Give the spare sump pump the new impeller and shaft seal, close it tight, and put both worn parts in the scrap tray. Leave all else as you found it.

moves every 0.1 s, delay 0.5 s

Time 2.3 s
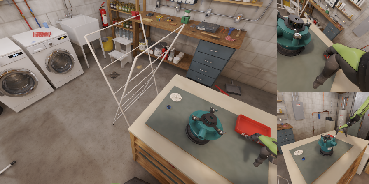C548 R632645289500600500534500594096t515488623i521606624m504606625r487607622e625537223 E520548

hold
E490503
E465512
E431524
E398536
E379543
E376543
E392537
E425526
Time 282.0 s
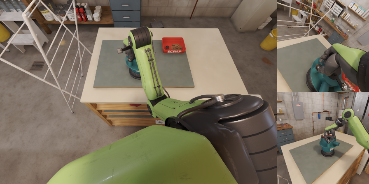C563 R488618365499600504465496593018t515529624i524562626m506563625r490543556e522621294 E476563

hold
hold
hold
hold
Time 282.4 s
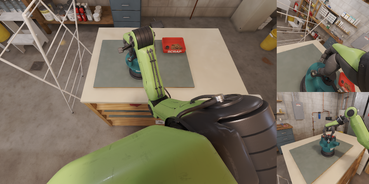C563 R488612368493598519466480592024t515527624i524566626m506566625r490541563e524622293 E476563

hold
R500501500
hold
hold
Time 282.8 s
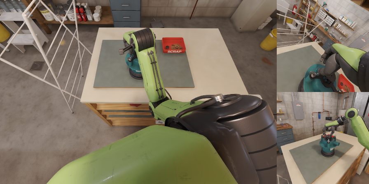C563 R488612369492597521466477591024t515527624i523566626m506566625r490540566e525622292 E476563

hold
Rt504502500i501505500m500501500
Rt527513498i502525500m500512503r500499507
Rt546532485i503547493m500545502r499508533
Rt545549469i502564475m499563493r495550553
Rt520557458i501548474m498567475r493594530
Rt495547463i500523484r494593494
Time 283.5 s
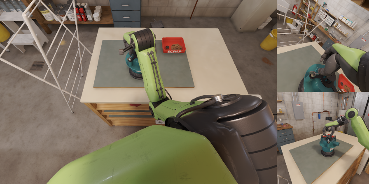C563 R488612369492597521466478591024t515527624i523566626m506566625r490540566e525623292 E476563

Ri500509492
Rt490508496i499500500m499504496
Rt497494506i493478517m499478515r500496503
Rt495479512i490446528m499431519r502450521
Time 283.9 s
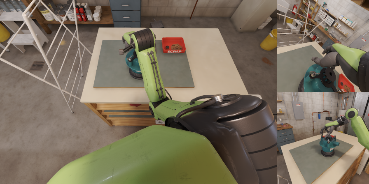C563 R488612369492597521466478591041t562557611i527616618m507610628r488551604e525623292 E476563

Rt486466511i493421521m501402485r506409501
Rt473458502i498431506m502423456r507413461
Rt471462494i500461497m502466457r505452452
Rr502488471
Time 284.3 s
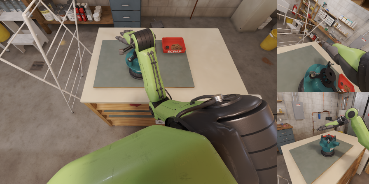C563 R488612369492597521466478591028t559603575i526641600m505651605r482643599e525623292 E476563

Ri500497499m501498493
Rt496498497m500500495r500500494
R500505500t499499498
R500515500t499499499
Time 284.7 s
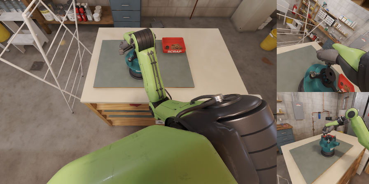C563 R488612369492597521466478591000t542570588i517562628m505550598r488551600e525623292 E476563

R500521499
R500520499r500500499
R500514500
R502509501500501500500
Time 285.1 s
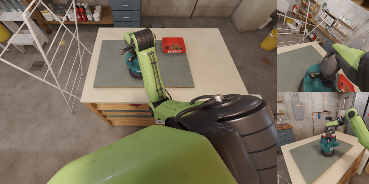C563 R488612369492597521466478591000t522545582i517548625m506543576r490540570e525623292 E476563

R507506500500502500500
R512503498500503500500
R513500494500503500500
R512500489500503500500
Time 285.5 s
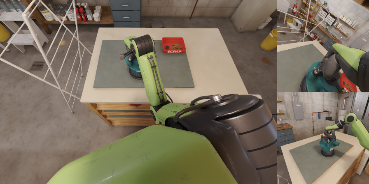C563 R488619369492597521466478591000t521544581i517548624m506544574r490540567e527625288 E476563

R508500485500501500500
R502500483500498500500
R494500484500496500500
R487500487500495500500
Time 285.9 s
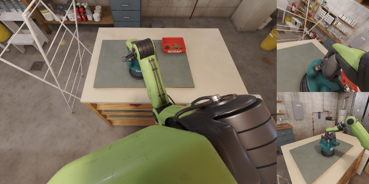C563 R490622369493597521468478592000t521544581i517548624m506544574r490540566e530626286 E476563

R482500493500494500500i501495499
R479500500500494500500i501496499
R481500508500496500500
R485500514500498500500
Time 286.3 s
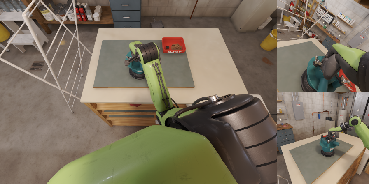C563 R493622363493597522469477592000t521544581i517551626m506544574r490540566e533627282 E476563

R493500517500500500500i499503501
R501500517500502500500
R508500514500504500500i499505502
R514500510500505500500i499505502
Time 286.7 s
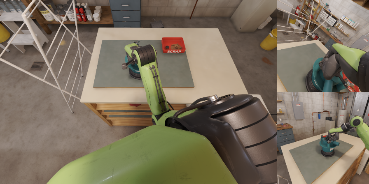C563 R487622361491597521462477590000t521544581i518546624m506543574r490540566e527628280 E476563

R518500505500506500500i499506502
R519500499500505500500i499506502
R517501492500504500500
R513501486
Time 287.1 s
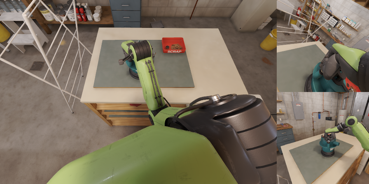C563 R484622366491597521462478590000t521544581i518543623m506543574r490540566e525626284 E476563

R506500483500500500500
R498500483500497500500
R490500485500495500500
R484500490500494500500
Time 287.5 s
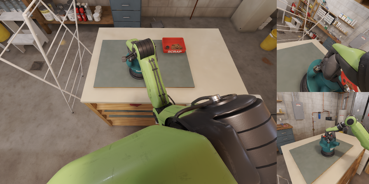C563 R491622369493597521469478592000t521544581i517549625m506543574r490540566e530626286 E476563

R481500497500494500500i500497499
R477500504500495500500i500496499
R480500511500496500500
R488500516
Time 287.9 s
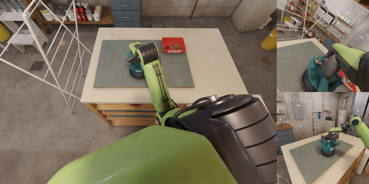C563 R493622363493597522469477592000t521544581i516554626m506543574r490540566e533628281 E476563

R498500517500501500500
R505500516500504500500i499504501
R511500512500505500500i499505502
R515500508500506500500i499506502
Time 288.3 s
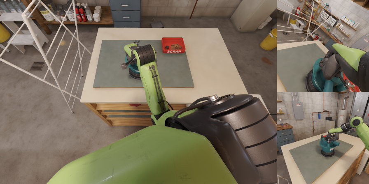C563 R487622361491597521462477590000t521544581i517547624m506543574r490540566e526628280 E476563

R518500502500505500500i499506502
R519501496500505500500
R516501489i499504501
R510501484i499504501
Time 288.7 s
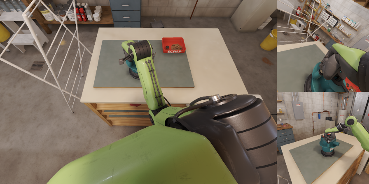C563 R485622367491597521462478590000t521544581i518543623m506543574r490540566e525626285 E476563

R502500482500498500500
R495500483500496500500
R488500487500495500500
R483500493500494500500i500499500
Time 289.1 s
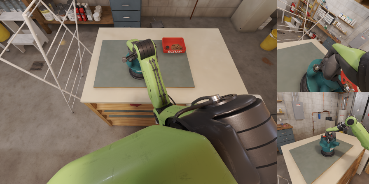C563 R491622368493597521469477592000t521544581i517548625m506543574r490540566e531626285 E476563

R480500500500494500500
R479500507500495500500i500499500
R484500513
R492500517500500500500
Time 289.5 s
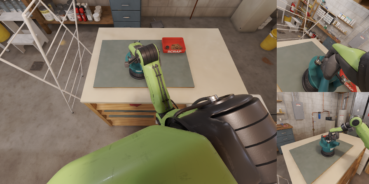C563 R493623362492597521468477592000t521544581i517551626m506543574r490540566e532628281 E476563

R501500517500502500500
R508500515500504500500
R513500510500505500500i499504501
R517500505500506500500i499505502
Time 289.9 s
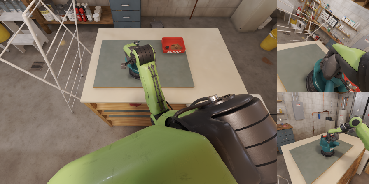C563 R486623362491597521461477589000t521544581i517547624m506543574r490540566e526628280 E476563

R519500499500505500500
R518500493500504500500i499505501
R513501487
R506500483500500500500i500499500
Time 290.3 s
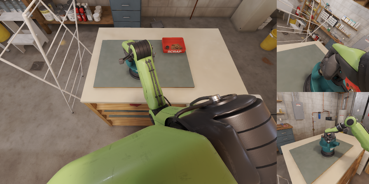C563 R485623368492597521463478590000t521544581i518545624m506543574r490540566e526626285 E476563

R499500482500498500500i500496499
R491500485500496500500i501494499
R485500490500494500500i501493498
R481500496500494500500i501494498
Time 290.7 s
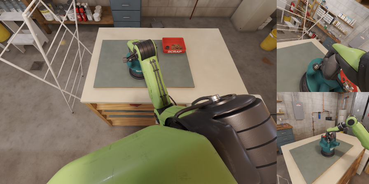C563 R492623368493597521470478593000t521544581i517552626m506543574r490540566e532626285 E476563

R478500503500495500500i500497499
R481500510500496500500i500501500
R488499515i500501500
R496499517500501500500
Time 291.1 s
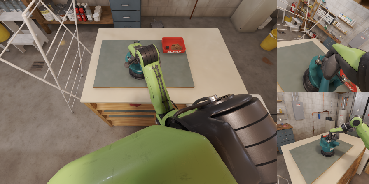C563 R492623361492597521467477592000t521544581i516554626m506543574r490540566e532628280 E476563

R503500516500503500500
R510500513500505500500
R515500508500505500500i499504502
R519500503500505500500i499505502
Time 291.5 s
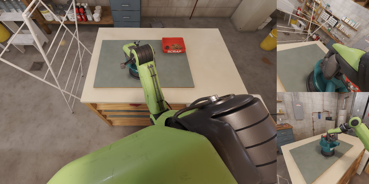C563 R485623362491597521461477589000t521544581i518544623m506543574r490540566e526627281 E476563

R519500496500505500500i499505502
R516500490i499505502
R510501486
R503501486
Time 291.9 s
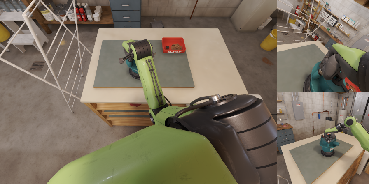C563 R486623368492597521464478591000t521543581i518543623m506543574r490540566e526626285 E476563

R499500488500498500500i501495499
R497500491i501493498
R497500493500498500500
R497500495i501491498
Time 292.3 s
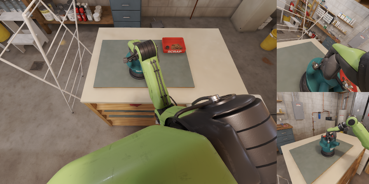C563 R492623367493597521470477593000t521544581i517552626m506543574r490540566e532626284 E476563

Ri501494498
Ri501493498
Ri501493498
R499499501500500500500i501491498
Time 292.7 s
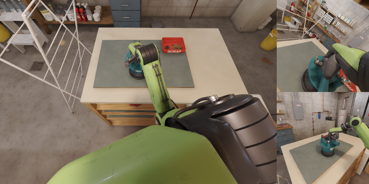C563 R493623363492597522469477592000t521544581i516556627m506543574r490540566e532628281 E476563

R500499506500501500500
R501495509500502500500i501491497
R502488507500502500500i501492497
R502481509500502500500i501494498
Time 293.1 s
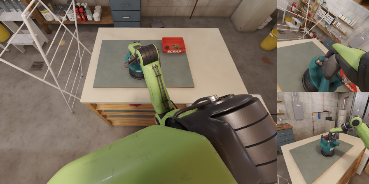C563 R492623362492597522468477592000t521544581i516555626m506543574r490540566e532628280 E476563

R502477514499503500500i500501500
R503479526498505499500i499504502
R505488541497507499500i500502501
R507495553496508499500i500502501
